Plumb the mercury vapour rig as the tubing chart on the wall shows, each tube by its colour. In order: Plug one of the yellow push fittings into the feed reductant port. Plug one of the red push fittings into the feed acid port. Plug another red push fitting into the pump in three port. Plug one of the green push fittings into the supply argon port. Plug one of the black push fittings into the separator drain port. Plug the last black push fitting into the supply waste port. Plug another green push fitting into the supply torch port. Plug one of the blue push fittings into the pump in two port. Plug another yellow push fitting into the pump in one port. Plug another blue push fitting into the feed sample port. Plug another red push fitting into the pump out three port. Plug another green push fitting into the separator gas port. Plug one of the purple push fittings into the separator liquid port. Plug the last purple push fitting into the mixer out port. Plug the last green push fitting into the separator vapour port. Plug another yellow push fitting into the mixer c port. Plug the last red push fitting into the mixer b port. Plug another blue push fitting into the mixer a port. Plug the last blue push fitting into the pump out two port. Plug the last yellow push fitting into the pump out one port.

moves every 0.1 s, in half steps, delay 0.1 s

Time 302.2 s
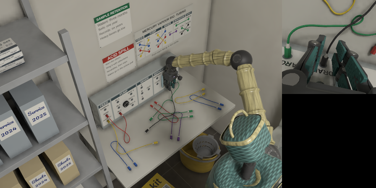C545 R526862628494600508422500438026e618755558

R484498434498466500500e520492496
R477506438498462498500e512502501
R475508440498462498500
R471508439498462500500
R469508439498462500500
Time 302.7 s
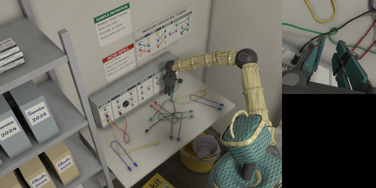C545 R522860611493600505444500417026e622753556

R473508439500462500500
R471508441500460500500
R471506441498462498500e490508503
R469508441498462498500e488510505
R469508443500462500500e486508503
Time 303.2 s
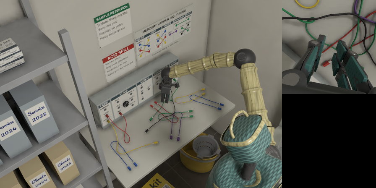C545 R513862595493600502477500403026e619753556

R467508441500462500500e482506502
R467508441498462500500
R465508441498460500500
R467508443500462500500
R465508441500462500500
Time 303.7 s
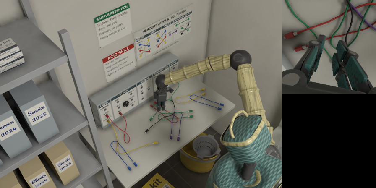C545 R504865580493600499513500401026e614754557

R463508441500462498500e468512501
R463508441500462498500
R465508443500462500500
R465508441500462500500
R461508438500462500500
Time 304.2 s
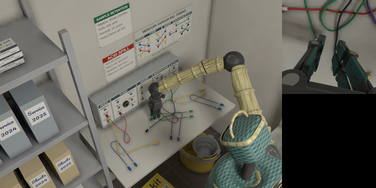C545 R495867564495600497547500412026e605756556

R463510445500466500500e462512497
R466510449500470500500e466516499
R477514464500478500500
R486514477500486500500
R495510490500492500500
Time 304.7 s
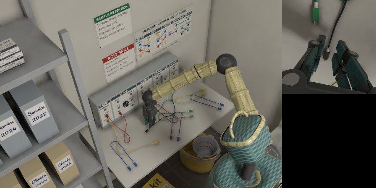C545 R486870551497600497571500429026e595759555

hold
R500500500
hold
R500502498
R502516500500502500500
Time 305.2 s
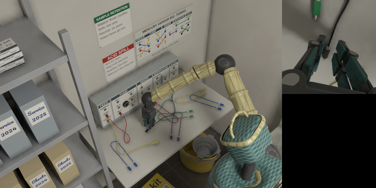C545 R485871550497600497573500432026e594759555

R504532502
R502536502
R500528500
R500514498
hold
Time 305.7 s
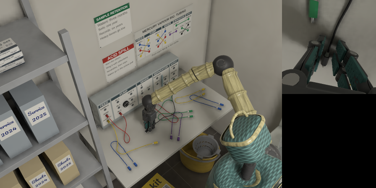C545 R485878550497600497573500431026e592762556

hold
R500500500498500500474
hold
R500502500500500500500
hold
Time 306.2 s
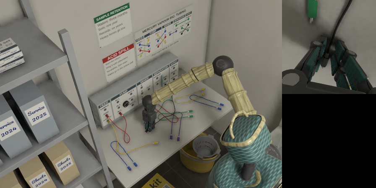C545 R485879550497600496573500431014e592762556

hold
hold
R502476500500502500500e512494501
R509450507500506500500
R532436521500514500500
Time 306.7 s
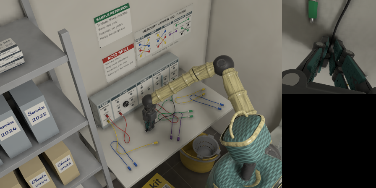C545 R486876550497600496572500431013e593762556

R555436537500524500500
R572446549500532500500e584470501
R582456553500536498500e590476502
R585460556500536498500e590478500
R583458556500536498500e589478496
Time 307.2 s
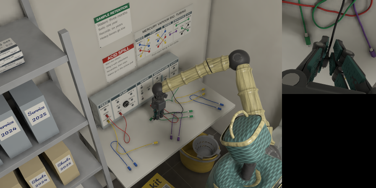C545 R503861561495600497552500414013e612753556

R581456555500538500500
R583458558500538500500
R583458556500538498500e581486487
R581458555500538498500e579490487
R581456557500538498500e578492485
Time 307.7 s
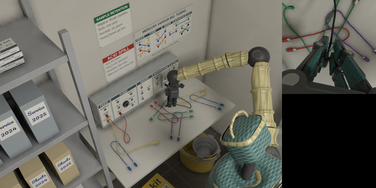C545 R526850576494600499519500402013e636749554

R581456557500538498500e574492482
R579458557500538498500e568494482
R573462557500538498500e560494481
R565466558500538498500e548496484
R557472561502540498500e535498487
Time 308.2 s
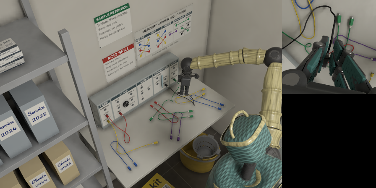C545 R547839591493600500484499401013e656747549

R549480565502540498500
R538490568500538498500
R522498570500538498500
R506510573502538498500
R487526577502538500500e450508522
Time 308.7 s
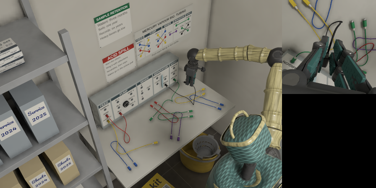C545 R557836609495600502450499413013e661747547

R473540580502538500500e435518528
R463548583502536500500e421522531
R457548581502534500500e415526531
R455540572502526500500e421528527
R459532561504518500500e432530524
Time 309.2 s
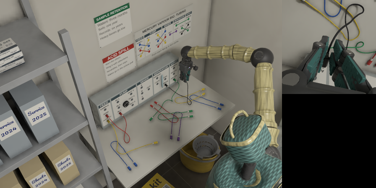C545 R550847631496600503425499434013e642752555

R466520545e448524516
R475512530
R487504515
hold
R498498498500500500500
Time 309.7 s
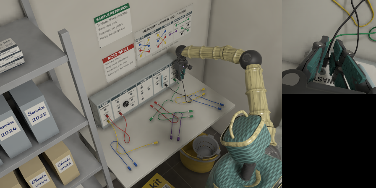C545 R544852640496600505421500439013e630758559

hold
R496500500
R491500507
R487498513
R487498513502500502500
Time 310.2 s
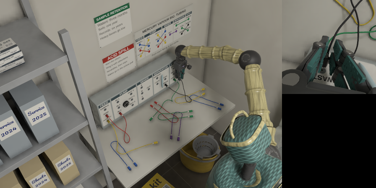C545 R543852641496600504421500438013e628758559

R489498511506500505500
R487498513506500505500
R487496515
R487496515
R491498509
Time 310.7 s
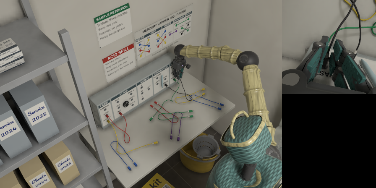C545 R541852644495600506421500439014e626760560

R498498500
R503498494
R503500492502500502500
hold
hold
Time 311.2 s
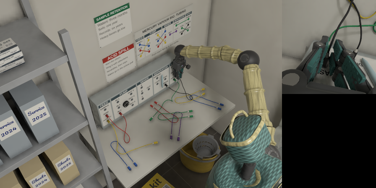C545 R540852644494599508421500439013e627758559

R501498494
R501498494498498500512
hold
hold
hold
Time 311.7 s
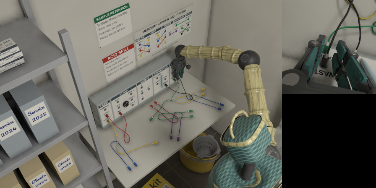C545 R541852643493600508421499438026e628759559

hold
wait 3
R507478489
R516460475500504498500
R520464458500514498500e534466481
R517484445500526498500
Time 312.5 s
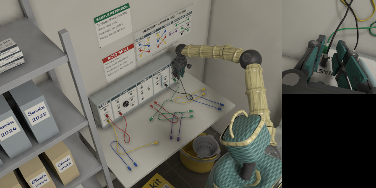C545 R543848641494600507421500439026e630756558

R511502449498534500500
R506510454498538500500
R502514456498538498500
R502514456498538498500e491474483
R502514458498538500500e495478486
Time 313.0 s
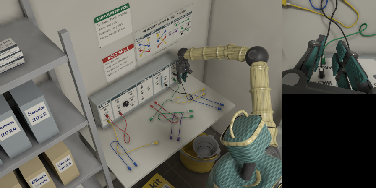C545 R545848628497600508406500466026e633746552

R502514458498538500500e491476485
R502514458498536500500e485476483
R500512458498536500500e485476483
R502514460498538500500e483478484
R501514462498538500500e481476484
